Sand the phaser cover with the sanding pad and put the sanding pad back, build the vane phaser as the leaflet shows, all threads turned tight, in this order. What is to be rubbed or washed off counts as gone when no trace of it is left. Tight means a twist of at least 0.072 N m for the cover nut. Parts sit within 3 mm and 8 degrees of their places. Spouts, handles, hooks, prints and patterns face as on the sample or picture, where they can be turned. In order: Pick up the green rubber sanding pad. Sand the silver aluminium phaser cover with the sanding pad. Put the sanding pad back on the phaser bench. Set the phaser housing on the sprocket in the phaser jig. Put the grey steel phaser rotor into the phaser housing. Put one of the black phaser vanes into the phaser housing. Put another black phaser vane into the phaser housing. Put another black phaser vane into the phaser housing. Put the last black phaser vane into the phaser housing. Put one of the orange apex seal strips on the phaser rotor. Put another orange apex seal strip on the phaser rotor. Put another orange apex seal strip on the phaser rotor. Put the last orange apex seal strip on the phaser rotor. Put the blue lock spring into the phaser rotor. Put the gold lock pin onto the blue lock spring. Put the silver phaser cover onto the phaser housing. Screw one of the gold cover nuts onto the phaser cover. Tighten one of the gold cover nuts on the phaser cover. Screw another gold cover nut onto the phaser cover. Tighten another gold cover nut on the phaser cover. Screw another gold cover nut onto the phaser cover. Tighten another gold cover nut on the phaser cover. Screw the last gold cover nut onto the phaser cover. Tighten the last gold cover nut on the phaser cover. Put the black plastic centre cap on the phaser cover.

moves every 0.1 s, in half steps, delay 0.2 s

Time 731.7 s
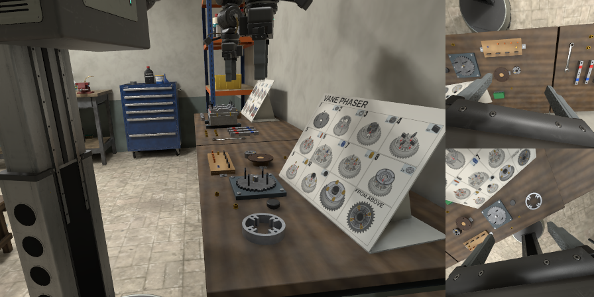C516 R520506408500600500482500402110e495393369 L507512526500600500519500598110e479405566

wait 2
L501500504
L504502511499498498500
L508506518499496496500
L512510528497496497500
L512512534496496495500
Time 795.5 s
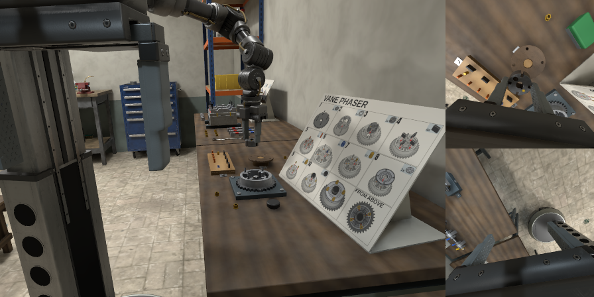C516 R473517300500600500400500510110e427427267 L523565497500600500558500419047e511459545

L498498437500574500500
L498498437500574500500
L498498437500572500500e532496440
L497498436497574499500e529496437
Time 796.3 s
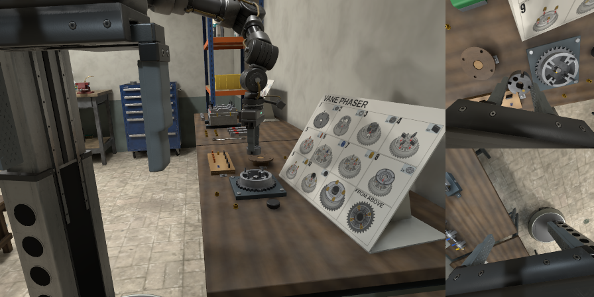C516 R473517300500600500400500510110e427427267 L523565471500600499458499409047e524459521

L497498436499576498500
L498498437500574500500e517490427
L498498437500574500500
L498502446500564500500
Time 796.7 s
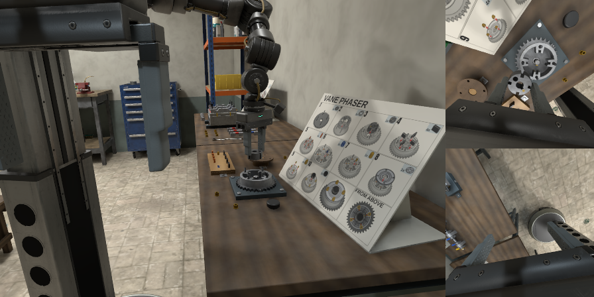C516 R473517300500600500400500510110e427427267 L522565459500600499419500442047e528459508

L496508457500550500500
L499516477500530500500
L499518492
L500512500
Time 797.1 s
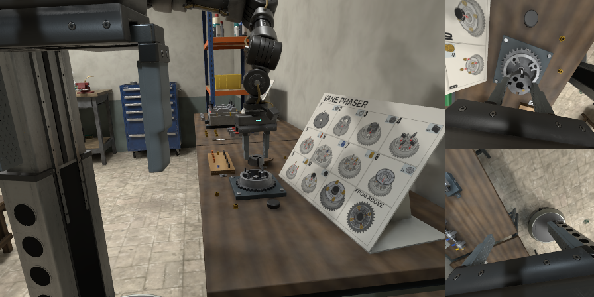C516 R473517300500600500400500510110e427427267 L521566447500600500401500483047e530458495

hold
hold
hold
L500498500
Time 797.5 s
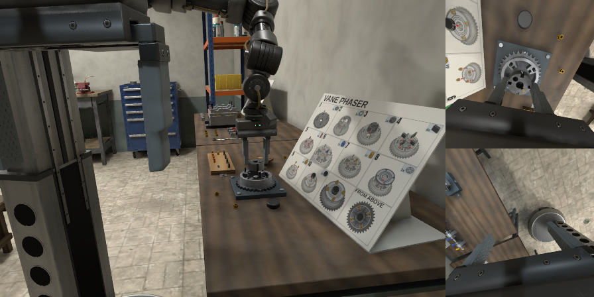C516 R473517300500600500400500510110e427427267 L521568446500600500401500489047e530460493

L500500500
L500504500500502500500
L500506500
L500508500
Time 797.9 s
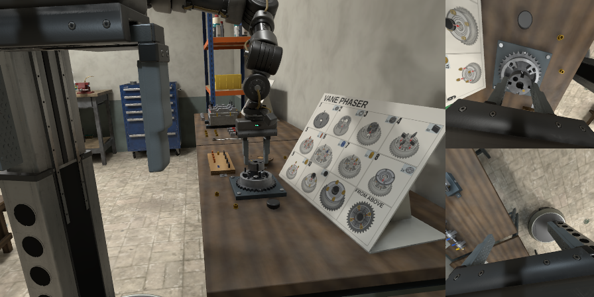C516 R473517300500600500400500510110e427427267 L521569446500600500401500489047e530460493

L500510500
L498510501
L498508501
L500508500
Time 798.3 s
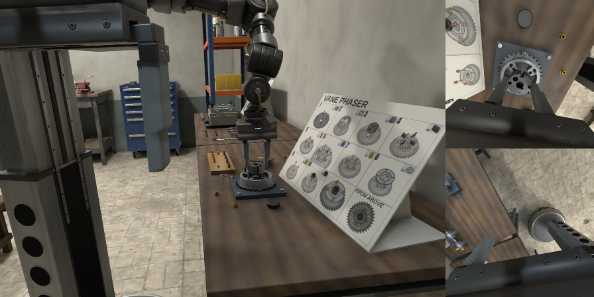C516 R473517300500600500400500510110e427427267 L522571446500600500401500490047e529461493

L500510500
L500510500
L500508500
L500508500
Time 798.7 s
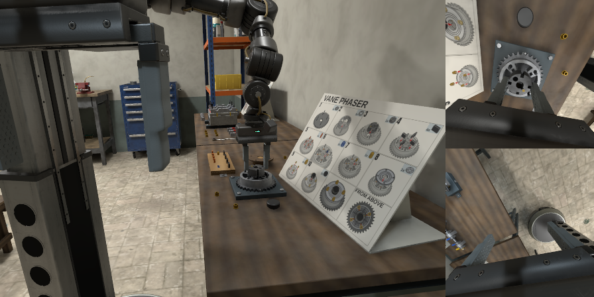C516 R473517300500600500400500510110e427427267 L522573446500600500401500490047e529463492

L500510500
L500512500
L500510500
L500510500
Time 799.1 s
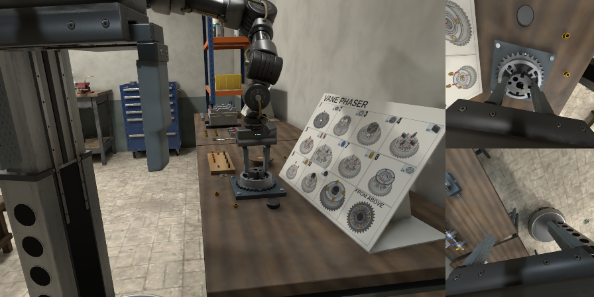C516 R472517300500600500400500510110e427427267 L522575446500600500401500489047e528465492

L500510500
L500508500
L500510500
L500508500
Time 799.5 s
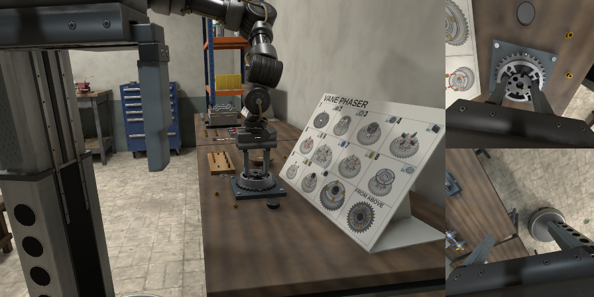C516 R473517300500600500400500510110e427427267 L522577446500600500401500490047e528466492

hold
hold
L500500500500500500510
L500500500500500500506
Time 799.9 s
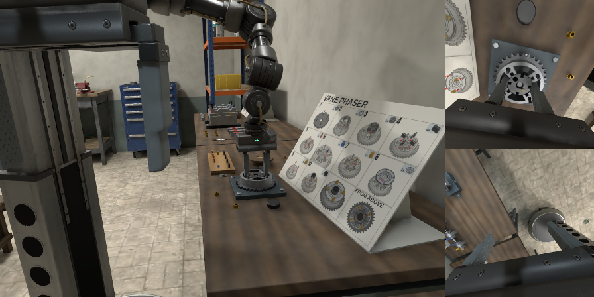C516 R473517300500600500400500510110e427427267 L522579446500600500401500490047e528468492

hold
L500498500
hold
L498500501
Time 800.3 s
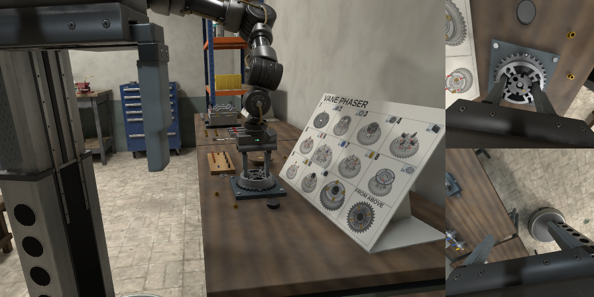C516 R473517300500600500400500510110e427427267 L522579446500600500401500490053e528468492

hold
hold
hold
L500490500
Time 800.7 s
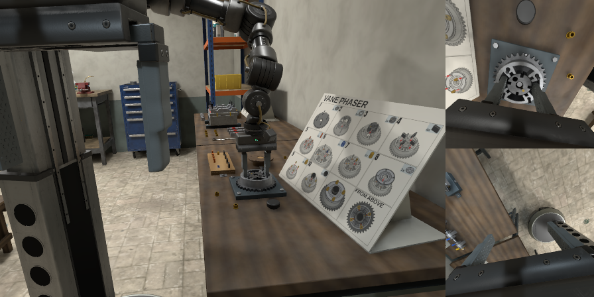C516 R473517300500600500400500510110e427427267 L521579446500600500401500490053e528468492

L500478500
L501462502
L496454508502500499466
L488458525
L474472549
